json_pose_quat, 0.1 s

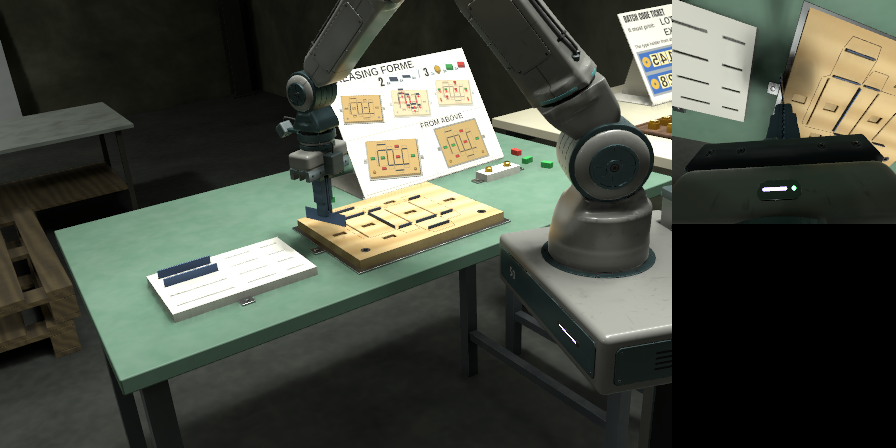R 451 -271 82, 0 0 -100, -74 -67 0, 1. Base. Camera 554 857 517, -10 -92 -38, -98 15 -10
{"arm": {"position": [0.451, -0.271, 0.082], "rotation": [0.001, 0.914, -0.407, 0.002], "gripper": 0.001}, "base": [0.000, 0.000, 0.000]}

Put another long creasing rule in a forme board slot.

{"arm": {"position": [0.419, -0.286, 0.076], "rotation": [0.001, 0.878, -0.479, 0.002], "gripper": 0.000}}
